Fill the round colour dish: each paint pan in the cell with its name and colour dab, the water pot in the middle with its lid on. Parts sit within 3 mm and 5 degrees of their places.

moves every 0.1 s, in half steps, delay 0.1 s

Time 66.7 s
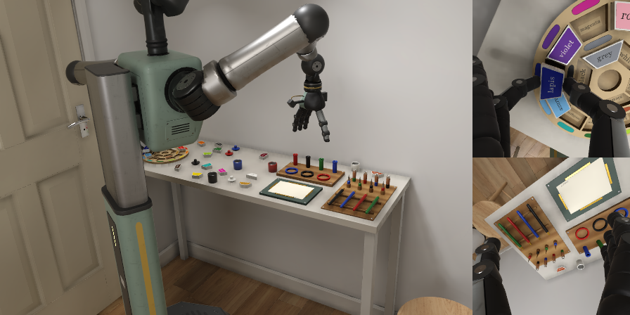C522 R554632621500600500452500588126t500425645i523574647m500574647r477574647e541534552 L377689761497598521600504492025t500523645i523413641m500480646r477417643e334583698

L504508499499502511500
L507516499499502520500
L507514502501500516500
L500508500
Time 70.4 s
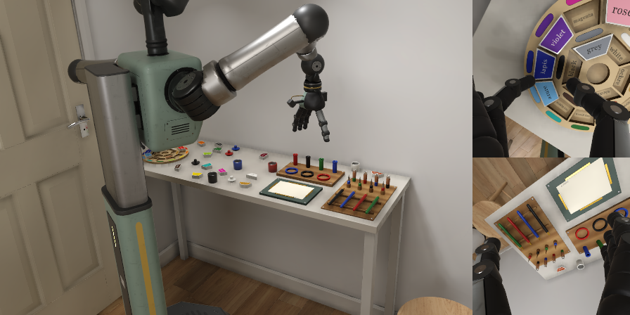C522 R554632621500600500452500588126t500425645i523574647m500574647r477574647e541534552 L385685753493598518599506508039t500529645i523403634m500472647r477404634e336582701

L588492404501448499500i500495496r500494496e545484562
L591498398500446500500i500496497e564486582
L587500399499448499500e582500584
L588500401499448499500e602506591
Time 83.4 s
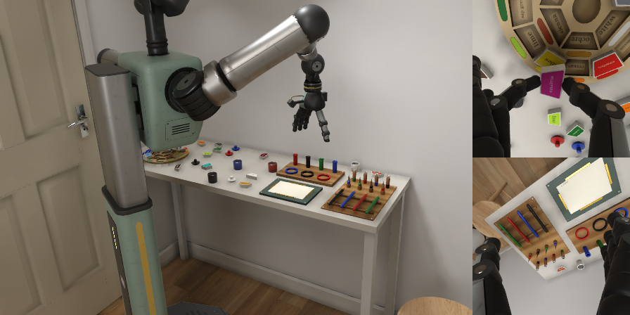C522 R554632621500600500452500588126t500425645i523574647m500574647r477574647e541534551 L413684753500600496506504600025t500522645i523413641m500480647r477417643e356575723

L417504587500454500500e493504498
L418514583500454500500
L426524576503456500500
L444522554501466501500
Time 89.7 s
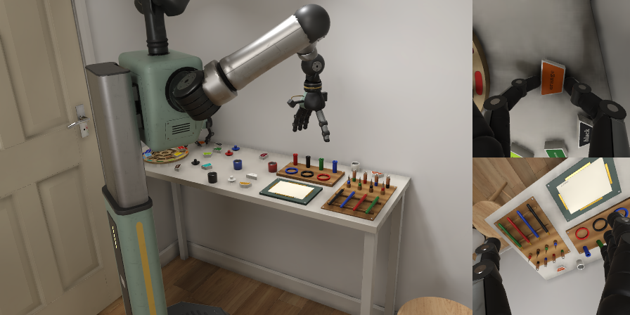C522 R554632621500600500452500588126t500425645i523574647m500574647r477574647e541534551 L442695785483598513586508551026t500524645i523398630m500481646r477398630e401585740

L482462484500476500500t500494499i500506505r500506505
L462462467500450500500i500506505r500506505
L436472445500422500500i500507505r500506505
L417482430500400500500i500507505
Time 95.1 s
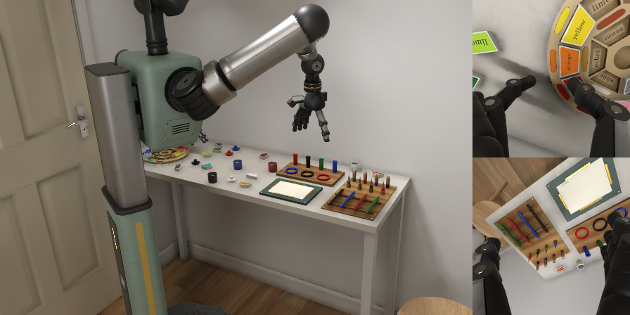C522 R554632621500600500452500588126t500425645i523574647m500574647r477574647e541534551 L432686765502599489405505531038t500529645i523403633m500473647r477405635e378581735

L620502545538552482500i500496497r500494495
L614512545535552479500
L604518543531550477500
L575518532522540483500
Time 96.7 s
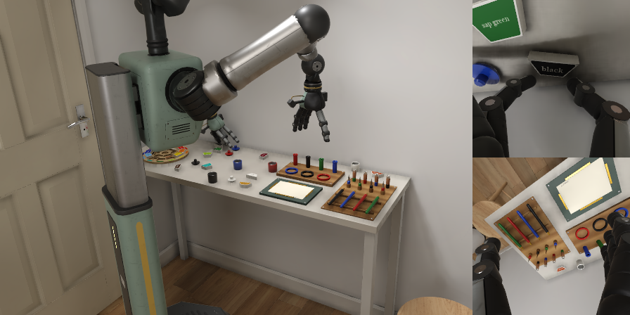C522 R554632621500600500452500588126t500425645i523574647m500574647r477574647e541534551 L467696779526595516438504579038t500529645i523398629m500473647r477398629e391587738

L484500485
L480498481
L478498482
L478498482
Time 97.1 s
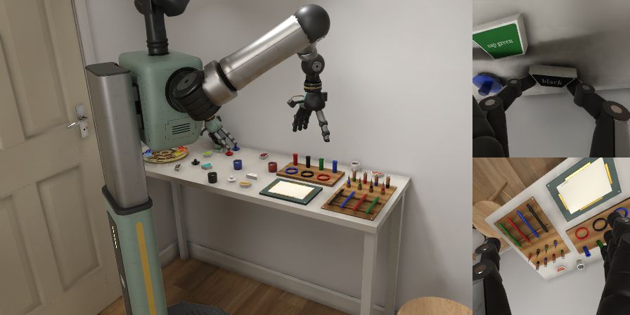C522 R554632621500600500452500588126t500425645i523574647m500574647r477574647e541534551 L464696776526595516438504578038t500529645i523398629m500473647r477398629e387586737

L481498482
L489496491
L499492499
L501480501
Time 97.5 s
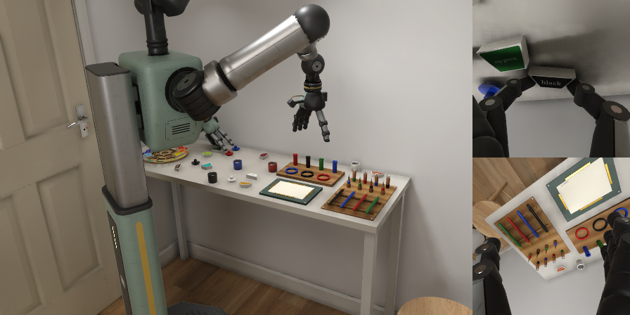C522 R554632621500600500452500588126t500425645i523574647m500574647r477574647e541534551 L461696774526595516438504579038t500529645i523398629m500473647r477398629e384585736

L501470499
L499476496
hold
L499496499
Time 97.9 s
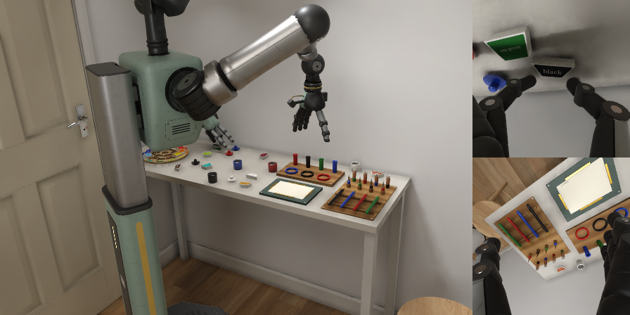C522 R554632621500600500452500588126t500425645i523574647m500574647r477574647e541534551 L461692774527595516438504578038t500529645i523398629m500473647r477398629e383584736

hold
L500496497t500498500m500502500
L500484497t500497499i500501501m500506498r500501501
L499474496500502500500t500499500i500500499m500501500r500499500
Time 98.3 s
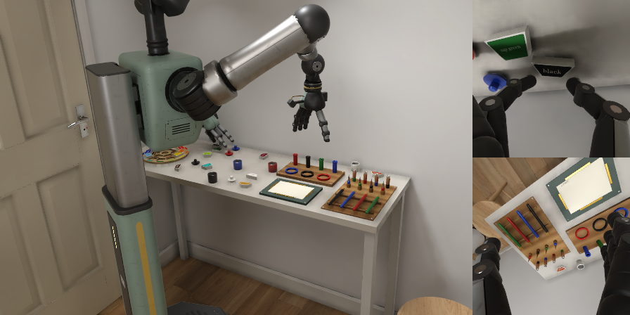C522 R554632621500600500452500588126t500425645i523574647m500574647r477574647e541534551 L461691774526595516438504579035t500528645i523398629m500475647r477398629e382584736

L497478481498520504500t500499500
L492490464495542510500i500499499
L488498443494566517500m500499500
L488500430493584525500
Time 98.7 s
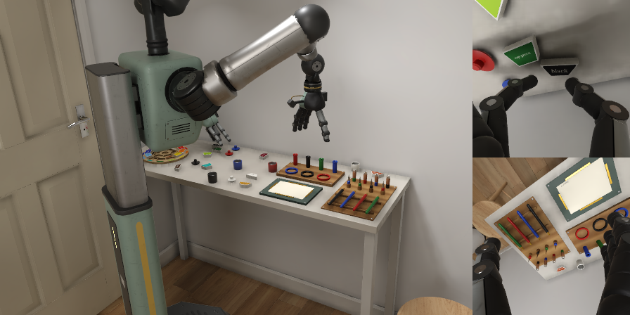C522 R554632621500600500452500588126t500425645i523574647m500574647r477574647e541534551 L460688767523597506464503593034t500527645i523397628m500475647r477397629e382583736

L491498440496594531500
L498498462501596531500e571508516
L503500492507596531500e584508515
L508500520511596530500e593506513
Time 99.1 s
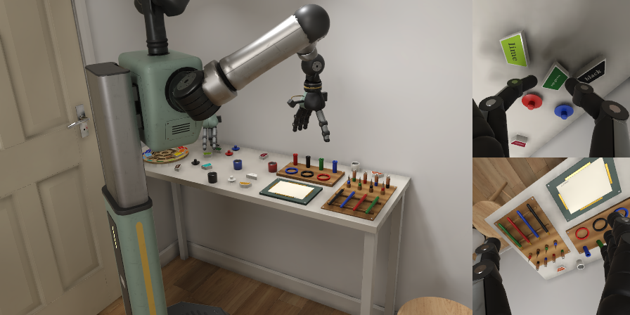C522 R554632621500600500452500588126t500425645i523574647m500574647r477574647e541534551 L458689760500600498534502594034t500527645i523397629m500475647r477397629e395584739

L511502544516594526500
L511504560519592521500
L508504550516570515500
L505502536512548508500
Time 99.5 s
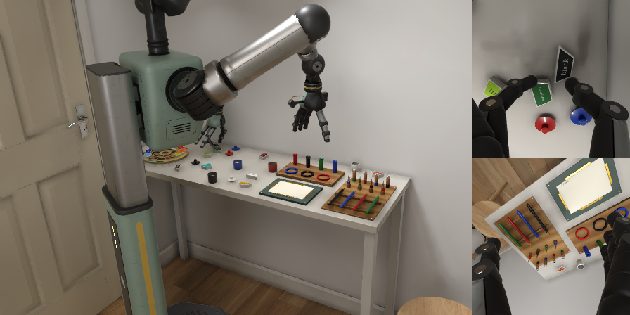C522 R554633621500600500452500588126t500425645i523574647m500574647r477574647e541534551 L460690771487598513583503556034t500527645i523397629m500475647r477397629e407585740

L502500517507526505500
hold
hold
hold
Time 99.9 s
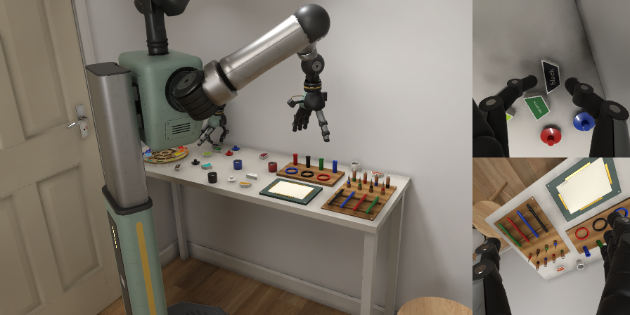C522 R554632621500600500452500588126t500425645i523574647m500574647r477574647e541534551 L461690773487598517589504546034t500527645i523397629m500475647r477397629e408585740

hold
L499514499t500499500m500502500
L499530501500498497500t500495500m500505500
L499528501m500505500
L499512499m500505500
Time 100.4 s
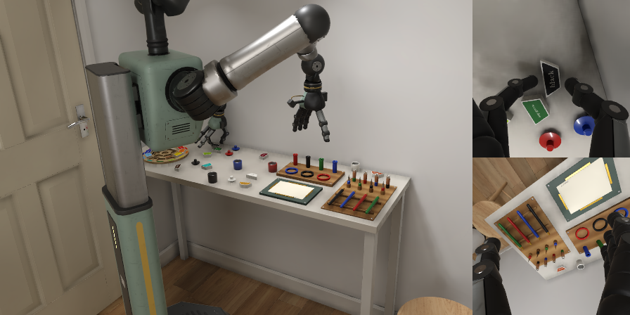C522 R554632621500600500452500588126t500425645i523574647m500574647r477574647e541534551 L461694774488598517588503547030t500525645i523397629m500477647r477397629e409587740

L499504496t500495500m500505500
L499498499m500505500
Lt500496500m500505500
L500494497t500499500i500501501m500503499
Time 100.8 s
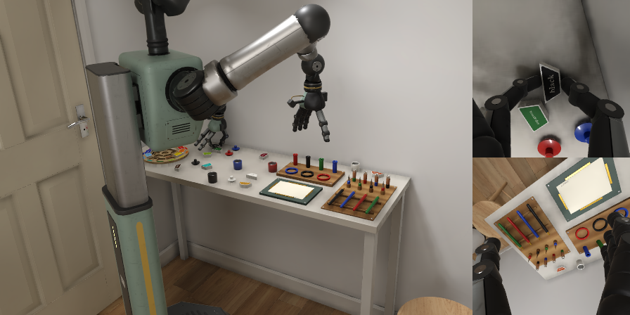C522 R554632621500600500452500588126t500425645i523574647m500574647r477574647e541534551 L461696774488598517588503547021t500521645i523397629m500482647r477397629e409587740

L500484497t500496499i500505504m500508497r500503503
L496470498t500495498i500506505m500509496r500506505
L480454499t500494498i500506505m500509497r500506505
L457446501i500506505r500506505
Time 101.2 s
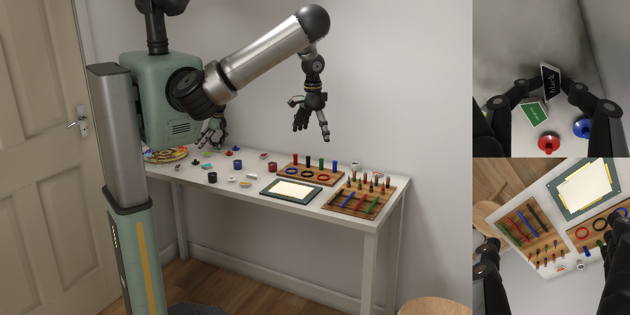C522 R555632621500600500452500588126t500425645i523574647m500574647r477574647e541534551 L460691774488598517588503547019t500520645i523402632m500483646r477401632e406585740

L428454504t500494498i500506505r500506505
L401470507500502500500i500507505r500506505
L387486503499510501500i500507504
L380494496500520503500
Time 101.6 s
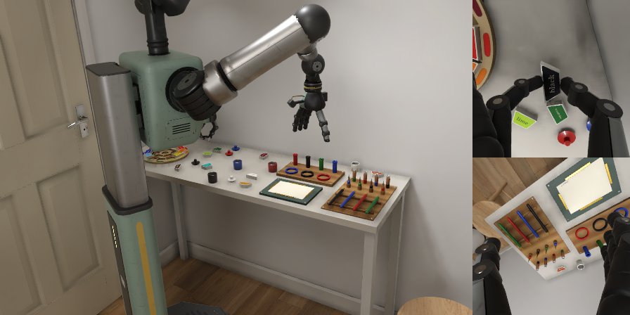C522 R554632621500600500452500588126t500425645i523574647m500574647r477574647e541534551 L443683775488598517589503546019t500520645i523409638m500483647r477407637e387581737

L380498485501534501500i500505503
L382498475500548500500i500506503
Re501502504 L376500465500554500500e378482435
L375504457501554501500e382484421
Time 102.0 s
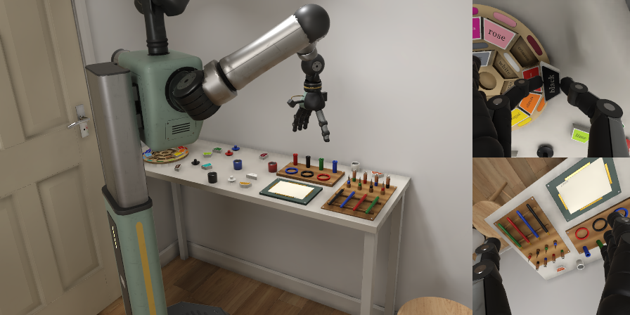C522 R554632621500600500452500588126t500425645i523574647m500574647r477574647e541534551 L417684772493598519598504518019t500520645i523416642m500483647r477409638e361577726

L379516451501554501500
L390522451500552500500
L415520461500542500500
L447514475500528500500e468486462
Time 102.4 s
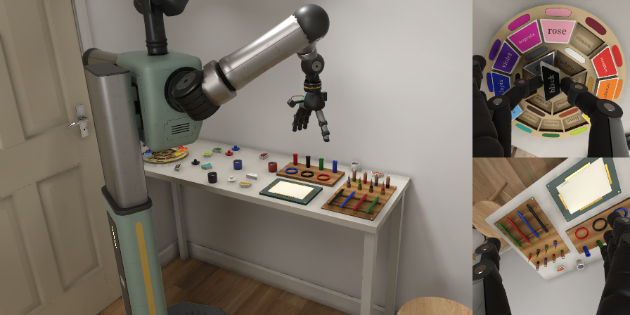C522 R554632621500600500452500588126t500425645i523574647m500574647r477574647e541534551 L392688762500598521598504480019t500520645i523418643m500483647r477409639e342571710

L478506488500514500500
hold
L499498499
hold
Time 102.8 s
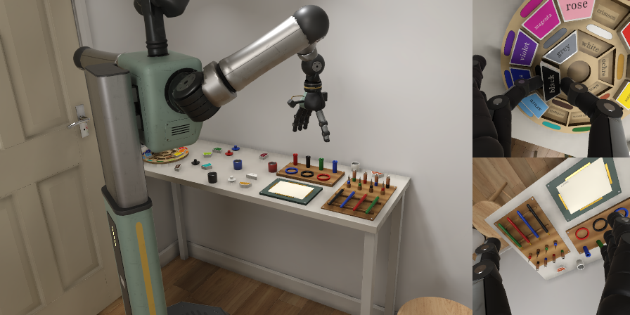C522 R554632621500600500452500588126t500425645i523574647m500574647r477574647e541534551 L388689760502598521596504471019t500520645i523418643m500483647r477409639e341571707

hold
hold
L503508497499494511500
L506516497499488520500
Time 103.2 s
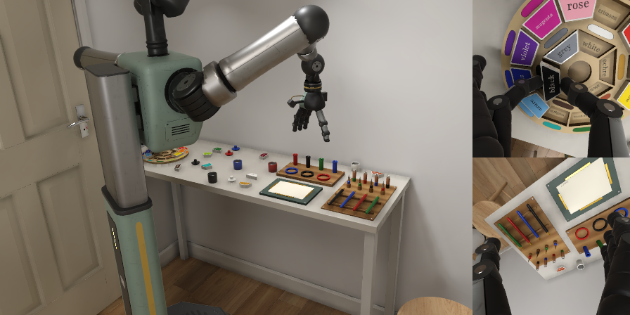C522 R554632621500600500452500588126t500425645i523574647m500574647r477574647e541534551 L388690759499598520596507473019t500520645i523418643m500483647r477409639e342571709

L507516499501492516500
L501510499
L497504497500498497500
L497500497500498492500
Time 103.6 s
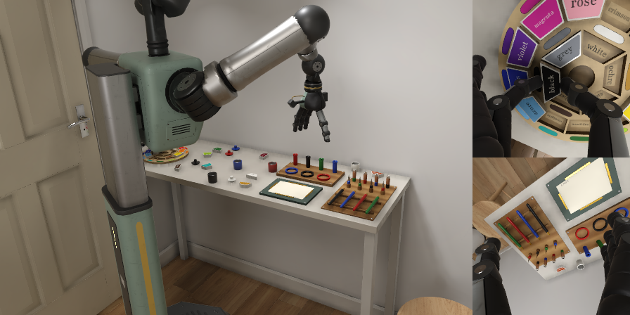C522 R555633621500600500452500588126t500425645i523574647m500574647r477574647e541534551 L389693760492598520596512477019t500519644i523418643m500483647r477409639e346572714

L496502498499500487500
L494502500498502486500
L496502498499500490500
L499500499
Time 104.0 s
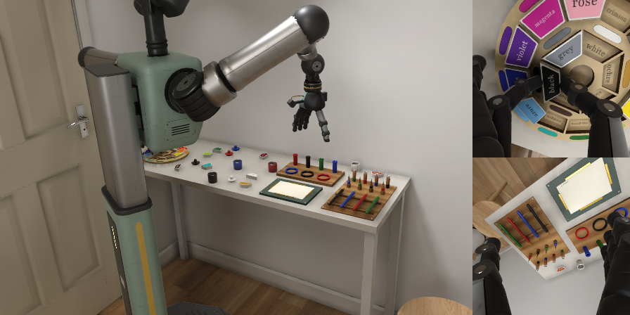C522 R554632621500600500452500588126t500425645i523574647m500574647r477574647e541534551 L388693760501598519597503477019t500519644i523418643m500483647r477409639e343572711

hold
hold
L500500497t500498500m500505499
L500502497t500501500m500501500
Lm500499500
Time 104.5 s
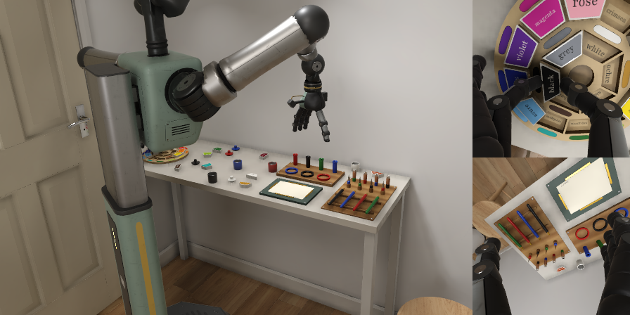C522 R554632621500600500452500588126t500425645i523574647m500574647r477574647e541534551 L388693760501598519597503477020t500519644i523418643m500482647r477409639e343572710

hold
L500500497t500502500m500499499
L503496497
L503484497t500507501i500499499m500495500r500499499
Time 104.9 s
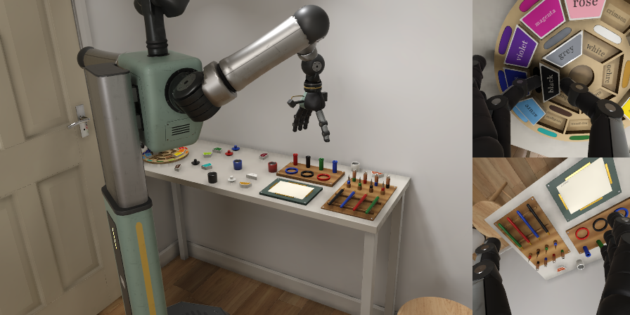C522 R554632621500600500452500588126t500425645i523574647m500574647r477574647e541534551 L388693760501598519597503477023t500520644i523418643m500480647r477409639e343572711

L507472496500498500500t500509501i500490494m500492500r500494496e492500491
L522464491497486500500t500507501i500488493m500494500r500493494
L543462488497468500500t500504500i500488493r500491493
L577472481493448501500i500488492r500493494
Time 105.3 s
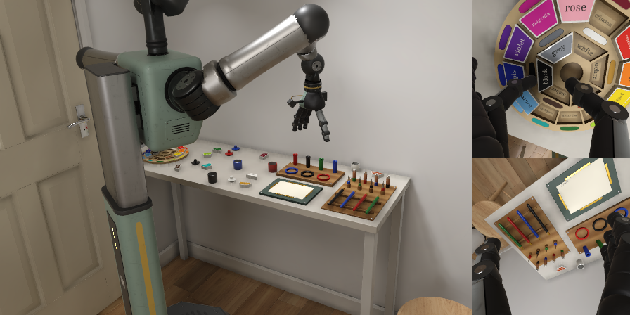C522 R554632621500600500452500588126t500425645i523574647m500574647r477574647e541534551 L393687758499598518599503488036t500528645i523407637m500474647r477403634e343572711

L609482477489432499500
L622492473487426498500i500494495r500498498
L623496472489426497500r500497497
L620498472490426495500
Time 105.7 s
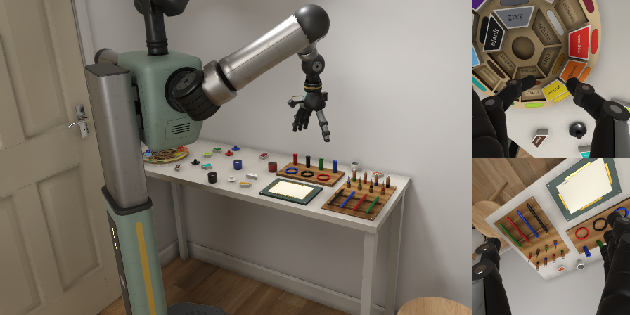C522 R555633621500600500452500588126t500425645i523574647m500574647r477574647e541534552 L418684754493599508592503539037t500528645i523399631m500474647r477400632e361577726

L620498469489424494500i500497497
L619498470490424492500
L622498470492424491500r500497497
L622498470493424490500e588508528
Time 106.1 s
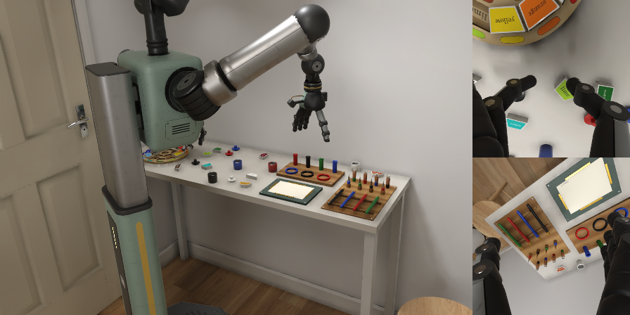C522 R554632621500600500452500588126t500425645i523574647m500574647r477574647e541534551 L445684747497600498556503582037t500528645i523400631m500474647r477400632e382581736

L617498471493426490500
L617494471496426487500r500497498
L616498470498426489500
L620498469499424487500r500496497
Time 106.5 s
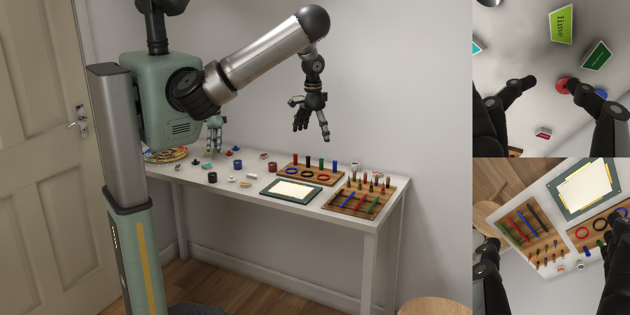C522 R554632621500600500452500588126t500425645i523574647m500574647r477574647e541534551 L471684742506600496504503600037t500528645i523400631m500474647r477399631e398582740

L620498469501424489500r500498498
L619500470503426489500
L618504469503426489500e601514492
L610514470505426490500r500498498e604520484
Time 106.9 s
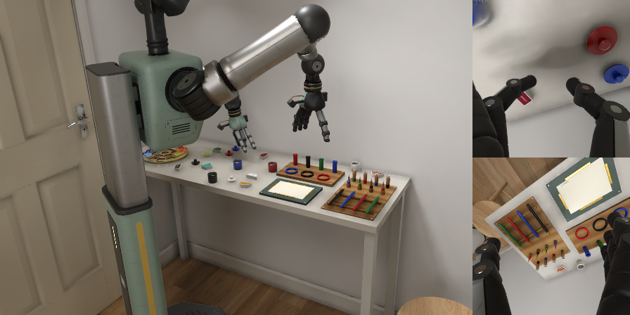C522 R554632621500600500452500588126t500425645i523574647m500574647r477574647e541534551 L497685736514599504451503587037t500528645i523400631m500474647r477400631e418586739

L603520474506430492500r500497497
L575520478506446495500
L546514485504462496500
L520506492502480496500
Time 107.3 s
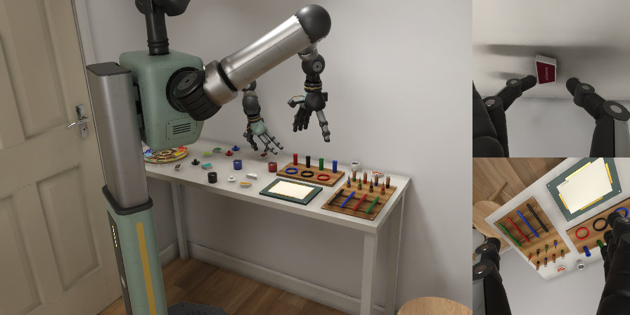C522 R555633621500600500452500588126t500425645i523574647m500574647r477574647e541534551 L515689732514598515420503559037t500528645i523400631m500474647r477400631e436592734

L503500497
L496498498500500500500
hold
hold
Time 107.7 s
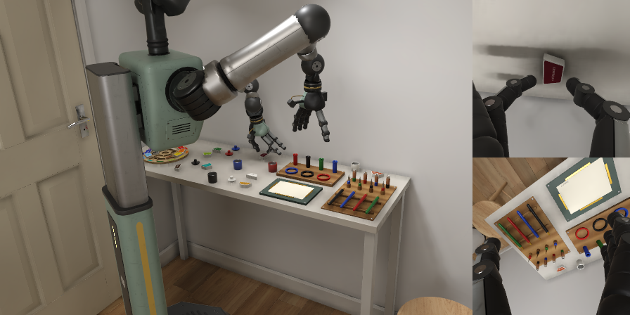C522 R554632621500600500452500588126t500425645i523574647m500574647r477574647e541534551 L516690732515598515418504557037t500528645i523400631m500474647r477400631e437592734

L501516501t500499500i500498498m500502500r500498498
L500532503500498500500t500495500m500505500
L497528503m500505500
L499514501t500495500m500505500
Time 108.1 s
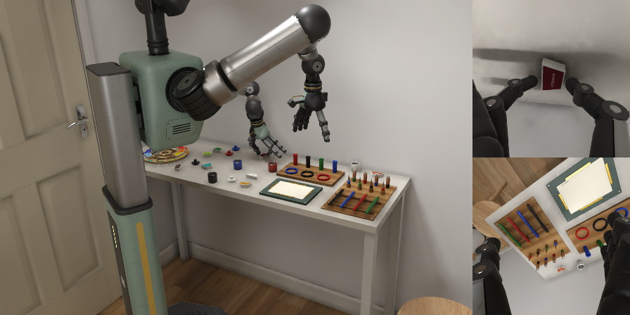C522 R555632621500600500452500588126t500425645i523574647m500574647r477574647e541534551 L516695732514598515417503556031t500525645i523400632m500477647r477400632e438595733

L499504499t500495500i500497497m500505500
Lt500495500m500505500
Lt500499500m500503499
L499496499t500496499i500499499m500508497r500499499
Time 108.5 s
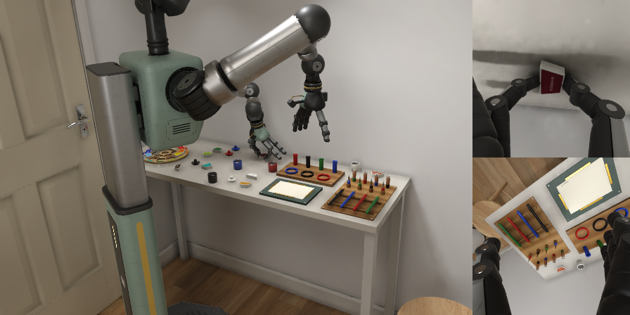C522 R554632621500600500452500588126t500425645i523574647m500574647r477574647e541534551 L516695732515598515418504556026t500523645i523401632m500479647r477400632e438595733

L499484499t500496498i500502502m500509496r500503502
L496470498t500494498i500504503m500510497r500505504
L480454505500490500500i500505504m500509498r500505504
L460446515500480500500t500493498m500508498
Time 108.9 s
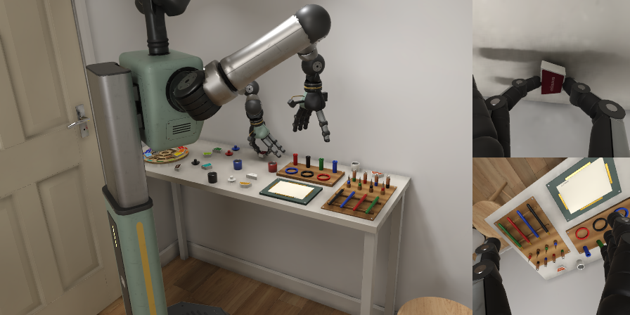C522 R555633621500600500452500588126t500425645i523574647m500574647r477574647e541534551 L514690733514598515416503554025t500523645i523405636m500481646r477407637e436593734

L429454529500468500500i500505503r500501501e448474520
L403472539500458500500i500503502
L390486543500454500500
L385496546501452501500t500494498i500504502
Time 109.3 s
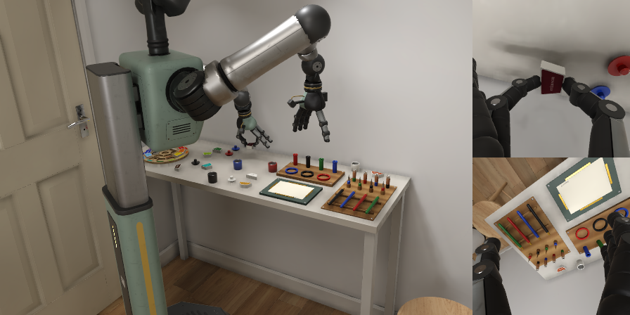C522 R554632621500600500452500588126t500425645i523574647m500574647r477574647e541534551 L495683741510598519404504528025t500523645i523409638m500480647r477408638e420588739

L386500547500452503500
L386498547499454501500
L387498546500454500500i500504502
L387498546500454500500i500505502
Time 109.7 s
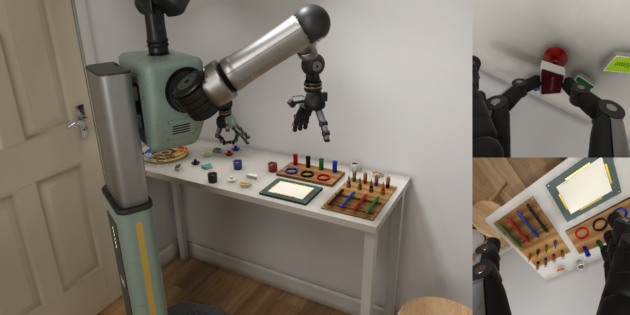C522 R554632621500600500452500588126t500425645i523574647m500574647r477574647e541534551 L471684751502598521400504493025t500522645i523414641m500480647r477408638e401586739

L386498544501454501500
L386496544501454501500
L389496544499454501500
L389498547499454501500
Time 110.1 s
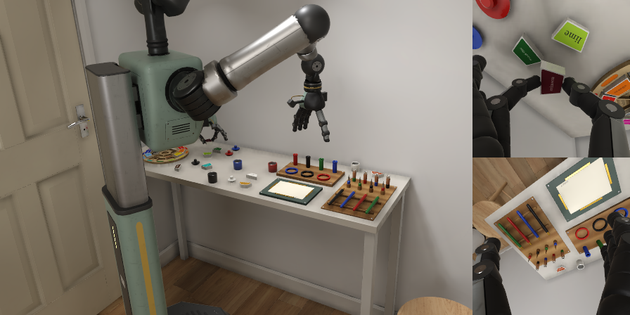C522 R554632621500600500452500588126t500425645i523574647m500574647r477574647e541534551 L446684761494598520409503459025t500522645i523418643m500480647r477408638e384582736

L390500546500454500500
L389504544500454500500
L393514543500454500500
L402524541501456501500
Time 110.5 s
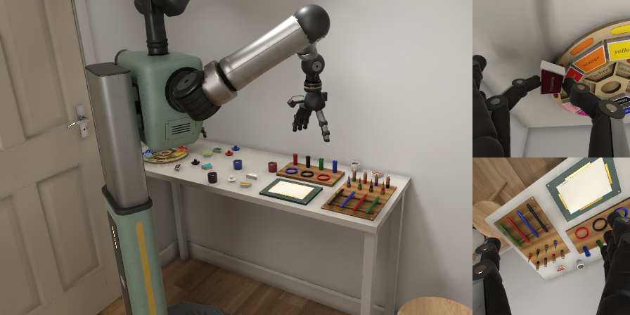C522 R554632621500600500452500588126t500425645i523574647m500574647r477574647e541534551 L422685771488598516429502430025t500522645i523418643m500480647r477408638e372579732

L426522529501466501500
L455514516500478500500
L480506505501490499500
hold
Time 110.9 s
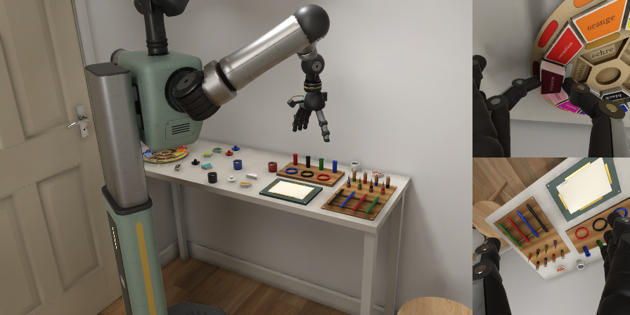C522 R554632621500600500452500588126t500425645i523574647m500574647r477574647e541534551 L410690776485598514443502418025t500522645i523418643m500480647r477408638e370578731

hold
hold
L499504501510500493500
L497512503518500487500
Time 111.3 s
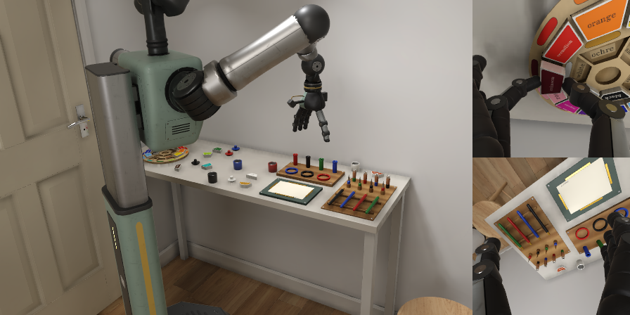C522 R554632621500600500452500588126t500425645i523574647m500574647r477574647e541534551 L411690776487598517443506418025t500522645i523418643m500480647r477408638e368578731

L494512500513500491500
L497508497
L502504496499500501500
L499500496493500504500
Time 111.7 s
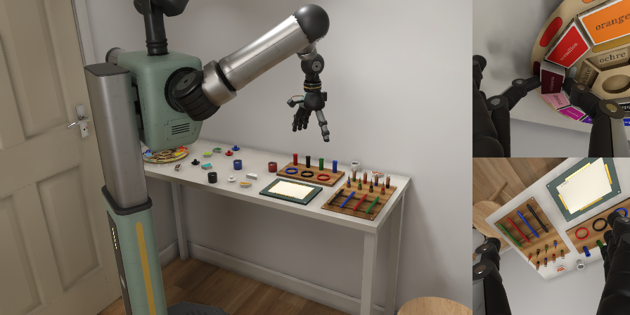C522 R554632621500600500452500588126t500425645i523574647m500574647r477574647e541534551 L410693777490597522443512418025t500522645i523418643m500480647r477408638e367577730

L499502499490500507500
L500502500488500508500
L503502500491500505500
L501500499
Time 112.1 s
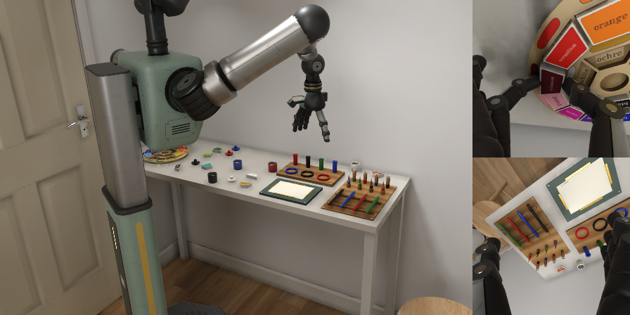C522 R554632621500600500452500588126t500425645i523574647m500574647r477574647e541534551 L410693777485598514443503418025t500522645i523418643m500480647r477408638e371579732

hold
hold
hold
L499500499t500497500m500505499
Lt500501500m500501500
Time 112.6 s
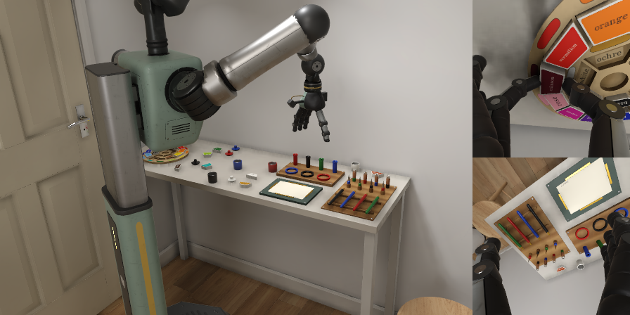C522 R554632621500600500452500588126t500425645i523574647m500574647r477574647e541534551 L410693777485598514443503418025t500522645i523418643m500480647r477408638e371579732

L499502499m500499500
Lt500501500
Lt500502500m500499499
L499498499
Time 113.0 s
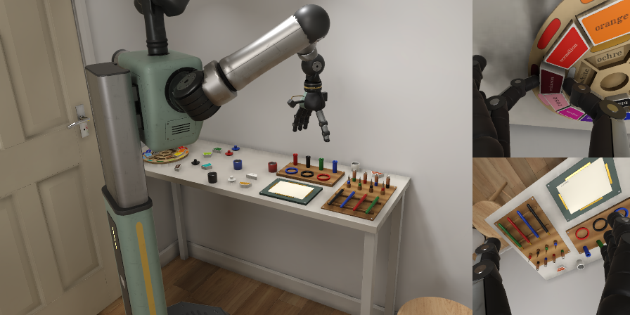C522 R554632621500600500452500588126t500425645i523574647m500574647r477574647e541534551 L410693777485598514443503418027t500523644i523418643m500478647r477408638e371579732

L499486499t500507501i500499499m500495500
L500470494501504501500t500508501i500490495m500495500r500494496
L512452481501518501500t500505500i500485491r500494495
R499498496 L529446463501536499500t500501500r500492493
